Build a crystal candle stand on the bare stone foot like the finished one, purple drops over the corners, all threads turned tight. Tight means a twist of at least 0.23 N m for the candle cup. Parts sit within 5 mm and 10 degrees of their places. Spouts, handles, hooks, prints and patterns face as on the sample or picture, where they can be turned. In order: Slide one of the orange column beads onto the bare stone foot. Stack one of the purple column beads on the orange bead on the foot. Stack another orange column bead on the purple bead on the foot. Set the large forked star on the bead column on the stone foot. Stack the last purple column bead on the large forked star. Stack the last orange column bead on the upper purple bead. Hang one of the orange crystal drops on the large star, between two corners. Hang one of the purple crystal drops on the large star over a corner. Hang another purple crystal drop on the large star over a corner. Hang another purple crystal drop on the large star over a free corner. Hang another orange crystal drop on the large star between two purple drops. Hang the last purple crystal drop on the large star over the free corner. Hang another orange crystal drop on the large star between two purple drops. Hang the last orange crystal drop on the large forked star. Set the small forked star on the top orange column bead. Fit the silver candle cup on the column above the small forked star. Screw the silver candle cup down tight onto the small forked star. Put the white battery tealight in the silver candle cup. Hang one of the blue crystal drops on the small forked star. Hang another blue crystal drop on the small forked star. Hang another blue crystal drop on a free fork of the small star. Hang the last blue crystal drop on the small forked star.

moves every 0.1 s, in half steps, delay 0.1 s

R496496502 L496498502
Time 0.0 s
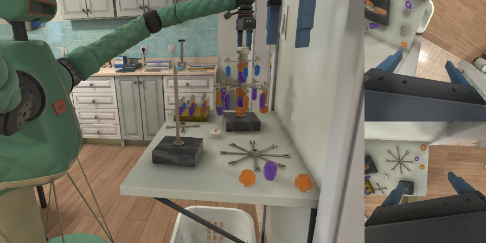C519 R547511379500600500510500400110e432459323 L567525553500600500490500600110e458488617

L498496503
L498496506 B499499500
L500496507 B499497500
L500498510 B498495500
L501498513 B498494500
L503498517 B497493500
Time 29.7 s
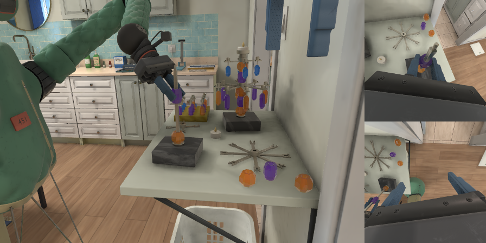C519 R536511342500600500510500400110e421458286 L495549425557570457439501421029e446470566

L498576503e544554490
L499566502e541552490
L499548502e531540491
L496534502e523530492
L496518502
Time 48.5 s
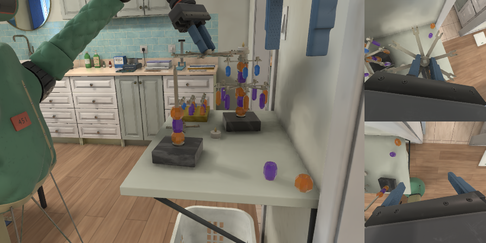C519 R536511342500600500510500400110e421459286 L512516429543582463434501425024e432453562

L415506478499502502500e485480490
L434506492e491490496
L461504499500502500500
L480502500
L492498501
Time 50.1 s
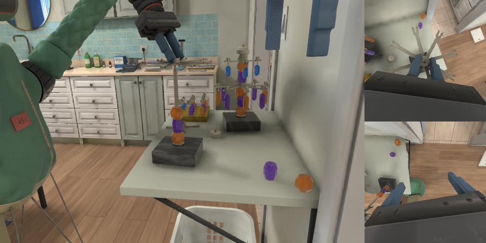C519 R536511342500600500510500400110e421459286 L495521425542582462433500426024e428449562

L496516502
L498516503
L498522503
L496534502e517504487
L496546502
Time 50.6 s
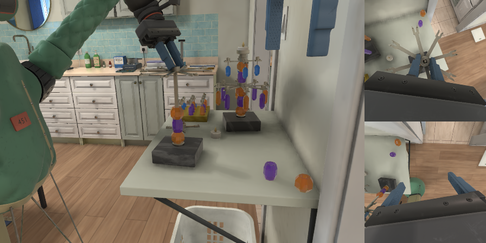C519 R536511342500600500510500400110e421459286 L495527425542582462433500426024e430450561

L497552500
L499556502
L498556503
L496554502e527512483
L496544502
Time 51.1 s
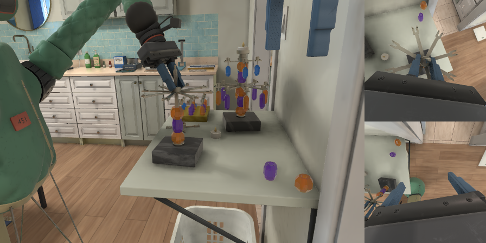C519 R536511342500600500510500400110e421459286 L495541425542582462433500426024e434452558

L496532502
L498518503
L499510502498498499514
hold
L496498502500500500500
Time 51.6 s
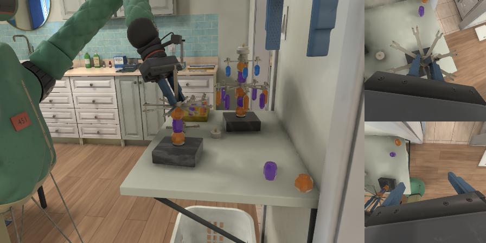C519 R536511342500600500510500400110e421459286 L495549425543582462434500425024e437453556

hold
hold
hold
L494486505
L485470511500502500500
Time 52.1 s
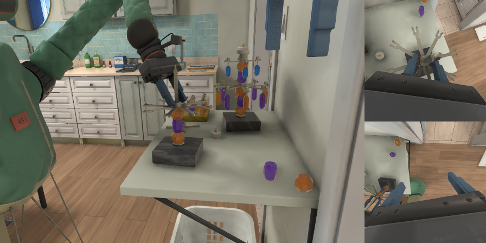C519 R536511342500600500510500400110e421459286 L495549425542582462433500425038e437453557

L474444523501506498500e474500533
L463428535503510500500e459502550
L456426547502512501500e455512566
L460436560503512502500
L479472571503512502500
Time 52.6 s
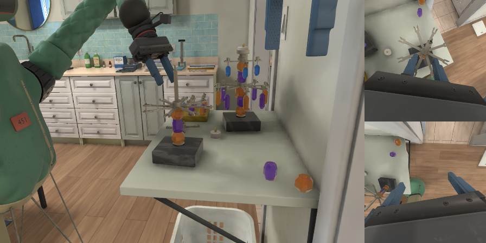C519 R535511342500600500510500400110e421459286 L486533434539583460428501431038e425453571

L504504577503514502503
L532526575500516503500
L554528566500516503500e518572550
L578520539503516502500e540558519
L597506508504518501500e563548488
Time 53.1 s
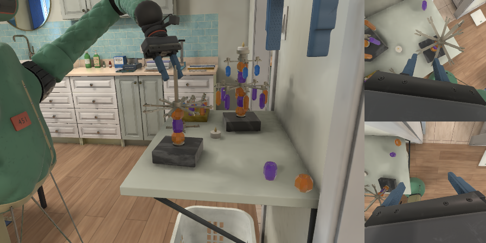C519 R536511342500600500510500400110e421459286 L496537451532584457419501442041e425469587

L608500484502520501500e580544467
L609498472500520500500e584542455
L605498457500520500500e591538442
L596498445500520500500
L586496431500520500500
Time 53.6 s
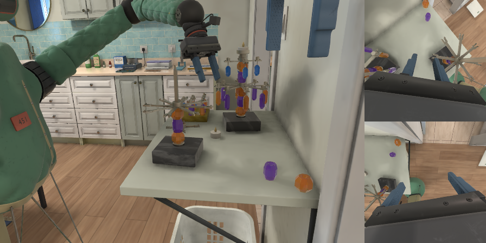C519 R536511342500600500510500400110e421459286 L524538442522585453410500457041e445478575

L577502420498520499503
L567516410498520499500e588540405
L557532410498518499500
L543552413498518499500
L531568419498518499500
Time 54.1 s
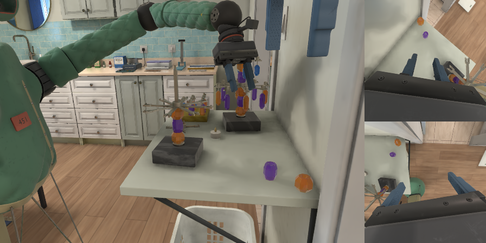C519 R536511342500600500510500400110e421459286 L541544420513585450403499474044e465488554

L524580421497518498500
L520580424497516498500
L519582422497514498500e555570424
L520580424498512499500e550568420
L517566436498510499500e540560430
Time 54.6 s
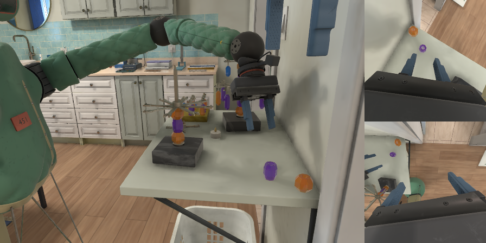C519 R536511342500600500510500400110e421459286 L547564401507584447401500487044e476501540

L512554449498508499500
L507532470
L503516485498502499500
L499504494
L498500499
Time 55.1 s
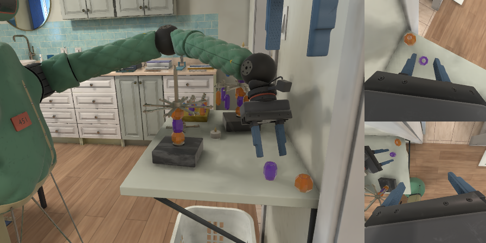C519 R536511342500600500510500400110e421458286 L550575391504584446400500492044e482510529

hold
hold
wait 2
L499504502
L499516502
L499532502
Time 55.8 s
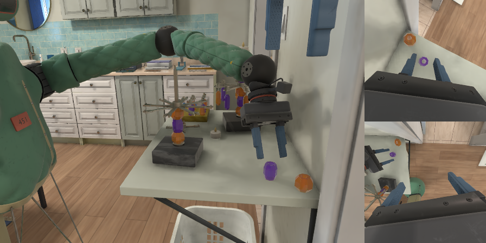C519 R536511342500600500510500400110e421458286 L550577391504584446400500492044e483511529

L499540502
L499540502
L499530502
L496518502
L496508502
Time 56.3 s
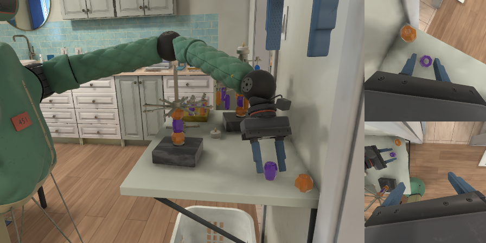C519 R536511342500600500510500400110e421458286 L550586391504584446400500492044e484516528

hold
hold
L497496500500500500480
hold
L499498502
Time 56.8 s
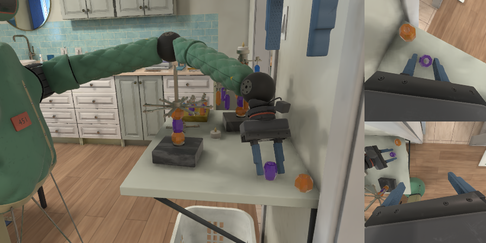C519 R536511342500600500510500400110e421458286 L550587391504584446400500492030e484516528

hold
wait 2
L496484502500496500500
L496466502500494500500
L488436506500490500500e491462499
L478414514500484500500e483440507
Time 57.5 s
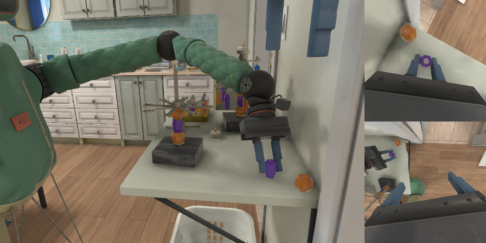C519 R536511342500600500510500400110e421458286 L550583391506584446401500489029e483511529

L460400525500478497500e469416522
L444400534500474500500e460408533
L436406541500472500500
L435408542500470500500
L433412543500470500500
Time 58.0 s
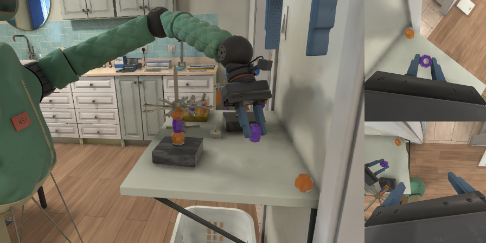C519 R535511342500600500510500400110e421458286 L538559398518584448405500468029e470484539

L431408542502468501500
L430408543500468503500e426402518
L430406543500468500500
L431408544500468500500
L431410544502470501500
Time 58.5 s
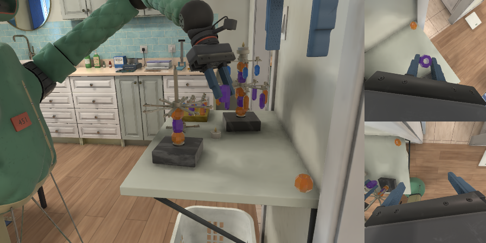C519 R536511342500600500510500400110e421459286 L521536409532583455418500443029e447457545

L435414542502472501500
L439418540500474500500
L451434531500480500500e444456509
L461454524500488500500e462472505
L469478519500492500500
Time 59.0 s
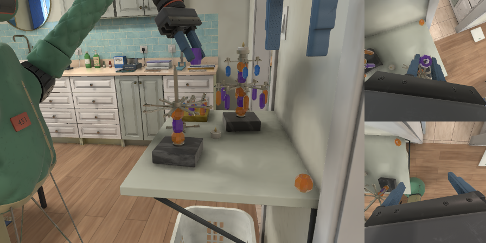C519 R535511342500600500510500400110e421459286 L506517418541584463433500426029e428442550

L466494520500492500500
L460506525500492500500
L452508529500492500500
L461506524500494500500
L476500513500496500500
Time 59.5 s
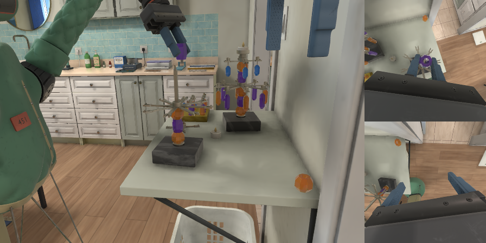C519 R536511342500600500510500400110e421459287 L498517423543584466438500422029e421439553

hold
L496500502
hold
hold
hold
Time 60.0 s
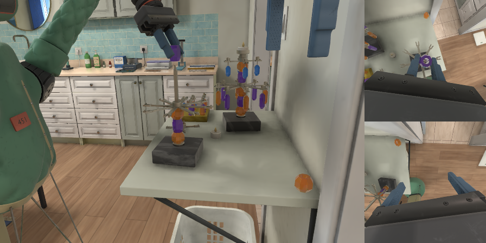C519 R536511342500600500510500400110e421459286 L495518425543584467439500421029e419438554

hold
L499504502
L499512502500498500500
L499518502
L497520500
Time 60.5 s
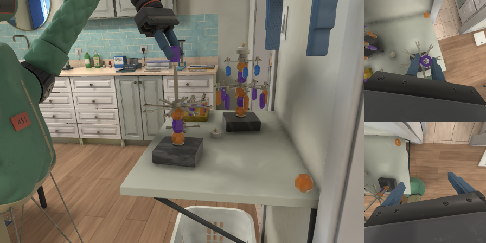C519 R536511342500600500510500400110e421459286 L495520425544584467440500420029e419438553

L496520502e517504487
L498522503e517502487
L498524503e519506487
L497532500e522508486
L497548500e527508480
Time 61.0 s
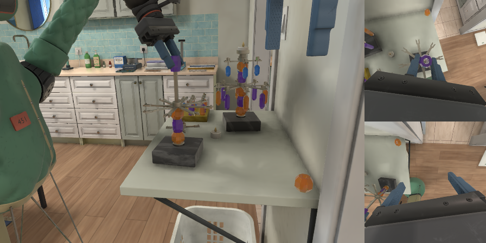C519 R536511342500600500510500400110e421459286 L495526425544584467440500420029e421438551

L498562503e530506475
L498566503e531506473
L498558503500500500500e529508474
L496544502e526508477
L496528502e523508482
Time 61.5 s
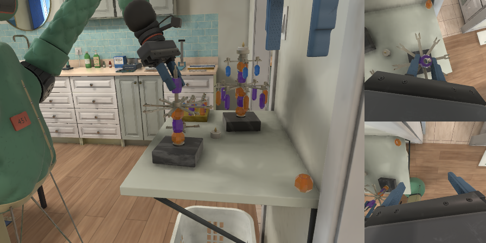C519 R536511342500600500510500400110e421459286 L495542425543584467440500420029e425438546

L496516502e518508488
L498508503500500500514e517508490
L499502502
hold
hold
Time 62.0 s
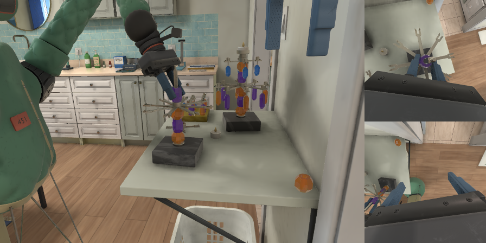C519 R536511342500600500510500400110e421458286 L495545425543584467440500420037e426438545

hold
hold
L491486506
L487470511
L490446510500498500500
L500428503500496500503
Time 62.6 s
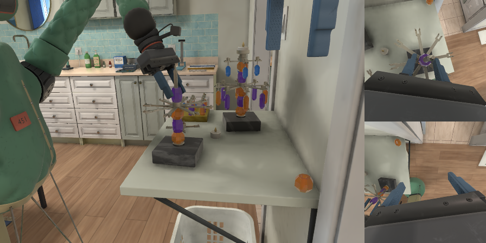C519 R536511342500600500510500400110e421459286 L494542426543584467440500420043e423438548

L528424481500494500500e508502489
L560432461500494500500e532504462
L581450445500494500500e555510441
L590470439500494500500e566516429
L592500440500492500500
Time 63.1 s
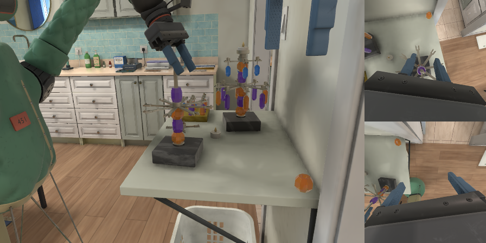C519 R536511342500600500510500400110e421459286 L506526417544584470444500417046e429438539

L589524441498492499500
L583548446500492497503
L575564450500492497500
L570572454498492499500e568540411
L570576454498492499500
